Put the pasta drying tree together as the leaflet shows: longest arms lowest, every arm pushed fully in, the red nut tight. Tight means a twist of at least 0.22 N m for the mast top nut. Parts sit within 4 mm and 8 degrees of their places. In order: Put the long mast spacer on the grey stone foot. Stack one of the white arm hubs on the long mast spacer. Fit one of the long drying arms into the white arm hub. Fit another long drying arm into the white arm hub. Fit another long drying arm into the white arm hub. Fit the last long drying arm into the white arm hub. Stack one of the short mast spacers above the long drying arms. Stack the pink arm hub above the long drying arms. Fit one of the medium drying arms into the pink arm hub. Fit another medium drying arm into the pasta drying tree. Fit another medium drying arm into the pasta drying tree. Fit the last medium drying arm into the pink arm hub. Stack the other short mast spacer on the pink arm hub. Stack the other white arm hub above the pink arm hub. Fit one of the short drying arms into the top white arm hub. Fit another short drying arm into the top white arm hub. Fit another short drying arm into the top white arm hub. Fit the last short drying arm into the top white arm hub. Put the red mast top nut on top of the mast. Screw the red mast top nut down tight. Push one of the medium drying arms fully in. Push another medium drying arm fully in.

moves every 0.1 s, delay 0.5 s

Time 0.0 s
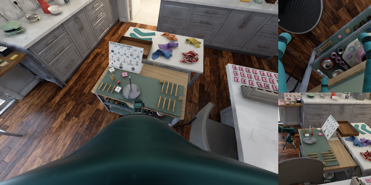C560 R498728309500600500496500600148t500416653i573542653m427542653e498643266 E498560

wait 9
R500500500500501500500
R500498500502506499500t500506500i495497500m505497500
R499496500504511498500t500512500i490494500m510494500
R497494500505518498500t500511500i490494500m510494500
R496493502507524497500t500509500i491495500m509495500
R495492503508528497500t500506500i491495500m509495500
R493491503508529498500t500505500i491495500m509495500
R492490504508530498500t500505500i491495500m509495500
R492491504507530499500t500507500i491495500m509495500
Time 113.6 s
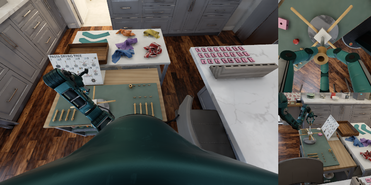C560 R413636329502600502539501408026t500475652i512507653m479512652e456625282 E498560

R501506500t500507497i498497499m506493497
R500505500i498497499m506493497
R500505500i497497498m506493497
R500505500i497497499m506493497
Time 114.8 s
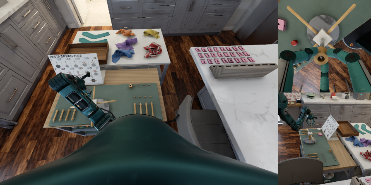C560 R414642329502600502539501408026t500475652i512507653m479512652e458628280 E498560

R500516500i497497498m506493497
R501523500500499502500i497497498m506493497
R501524500501499507500i497497498m506493497
R502522500502500513500i497497498m506493497
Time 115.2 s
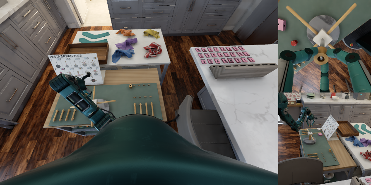C560 R413643329502600502539501408026t500475652i512507653m479512652e458628280 E498560

R503520499502500517500i497497499m506493497
R503519499503499519500i498497499m506493497
R502519500503499519500i497497499m506493497
R501518500502500517500i496497498m507493497
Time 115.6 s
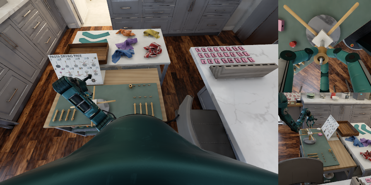C560 R414649329500600502540502408026t500475652i512507652m479512652e463632277 E498560

R500517500501500514500i496497498m507493497
R500517500501500511500i497497498m506493497
R499518500501500506500i495496497m508492496
R499516500t500507497i494495497m509492496
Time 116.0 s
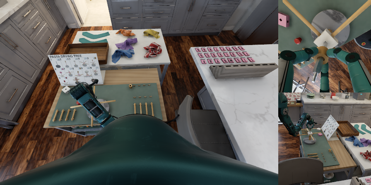C560 R414658329476597505539514409026t500475652i512507653m479512652e476639270 E498560

R499512500t500508497i493495497m510491495
R499508500i493495497m510491495
Ri493495497m510491495
Ri493495497m509491495
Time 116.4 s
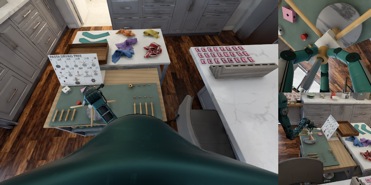C560 R414664329459591506535522409026t500476652i513507652m478512653e483643264 E498560

Ri493495497m509491495
Ri494495497m509491495
R499501500t500504499i497497499m505495498
R500500500t500499500i499500500m500500501
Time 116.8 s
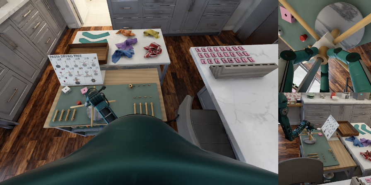C560 R414668329458591507535523409026t500476652i513507652m479512652e484643263 E498560

R500499500i501500500m499500500
R500499500t500499500i502501500m499501500
R502494500t500498500i502501500m498501499
R506486499t500497500i503502500
R512476498t500491500i511506500m493504500
R517465497t500486500i518511500m489506500
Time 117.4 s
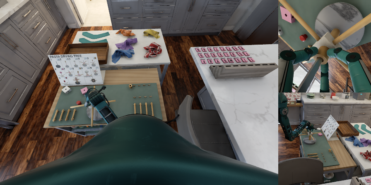C560 R414668329459591507535523409028t500474652i513508652m477513653e485643263 E498560

R525461498499503502500t500483500i521512500m486508500
R535464499496508504500t500485500i518511500m487508500
R545474499494512506500t500492500m492505500
R555487500493516506500t500498500
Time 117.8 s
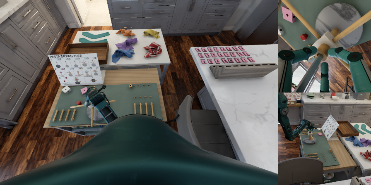C560 R417663329459591507535523409036t500470652i517510652m475515652e485643263 E498560

R559497501493517504500
R559501501493518503500
R553502501494516503500
R544503501495514502500
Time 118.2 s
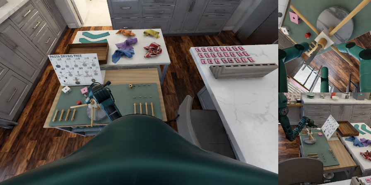C560 R430648328454589508525521405076t500452652i539522652m460523653e488643264 E498560

R534503501496511501500
R525502501498508500500
R516501500499505500500
R508501500499503500500
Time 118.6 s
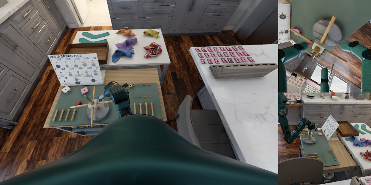C560 R453647329451586512500513401078t500452652i541524652m459524653e495645258 E498560

hold
hold
hold
B500500502
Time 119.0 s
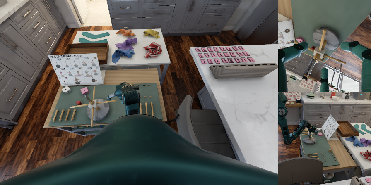C560 R464648329451586515488510401078t500452652i541524652m459524653e497645255 E498560

B500500506
B500500513
B500500521
R499500500 B500500529
B500500536
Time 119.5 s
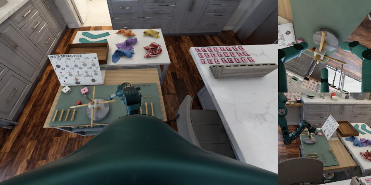C560 R465648329451586514487509401078t500452652i541524652m459524653e497645255 E498560

B500500543
B500500549
B500500555
R499499500 B500500560
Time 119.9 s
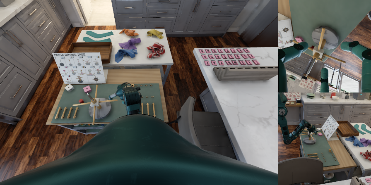C560 R465648329451586514487509401078t500452652i541524652m459524653e497645255 E498560

B500500566
B500500570
B500500575
B500500578
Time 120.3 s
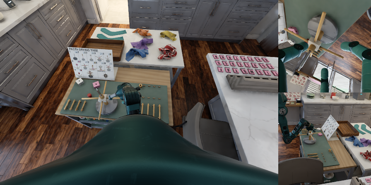C560 R465648329451586514487509401078t500452652i541524652m459524653e497645255 E498560

R500500499500499500500 B500500582
B500500584
B500500587
B500500589
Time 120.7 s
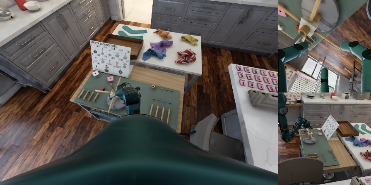C560 R464648329451586514487509401078t500452652i541524652m459524653e497645256 E498560

B500500589
B500500589
B500500589
R500500500 B500500588
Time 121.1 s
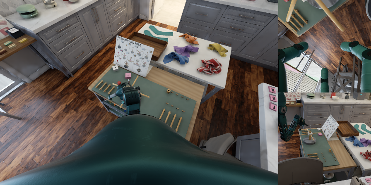C560 R464648329451586514488509401078t500452652i541524652m459524653e497645256 E498560

B500500586
B500500584
B500500581
R500500500 B500500578
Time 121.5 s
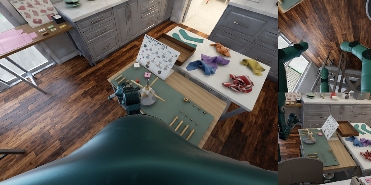C560 R464648329451586514488509401078t500452652i541524652m459524653e498645256 E498560

B500500573
B500500568
B500500564
B500500559
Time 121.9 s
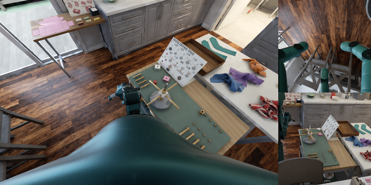C560 R464648329451586514488509401078t500452652i541524652m459524653e498645256 E498560

B500500553
R501500500 B500500546
B500500539
B500500532
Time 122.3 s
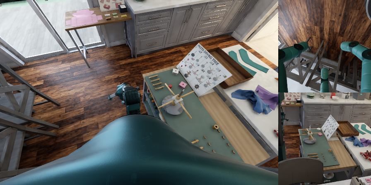C560 R464648329451586514488509401078t500452652i541524652m459524653e497645256 E498560

B500500525
B500500518
R501500500500501500500 B500500511
R501500501 B502500505
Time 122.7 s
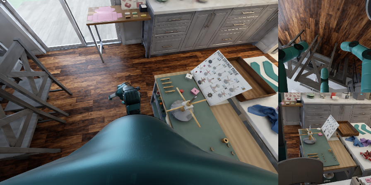C560 R465648329451586514488509401078t500452652i541524652m459524653e497645256 E498560

B511500501
R500500501 B526500499
B542500499
B553500500
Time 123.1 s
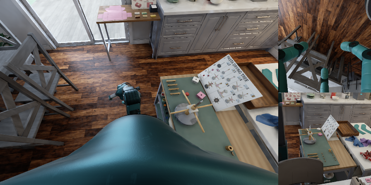C560 R465648329451586514487509401078t500452652i541524652m459524653e497645256 E498560

B558500500
B557500500
B552500500
B540500500
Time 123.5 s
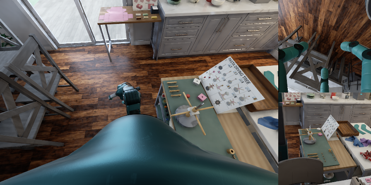C559 R465648330451586515487510401078t500452652i541524652m459524653e497645258 E498560

B525500500
B509500498
B501500491
B498500479
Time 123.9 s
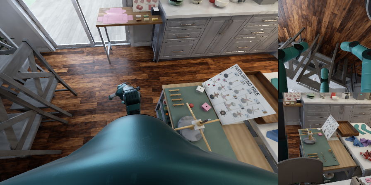C560 R465648328451586514487509401078t500452652i541524652m459524653e497645254 E498560

R501499498 B499500466
B500500455
R501501503 B501500445
B500500436
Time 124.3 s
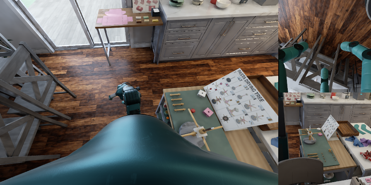C560 R465648329451586514487509401078t500452652i541524652m459524653e497645255 E498560

B500500428
R501499498 B500500423
B500500420
B500500418
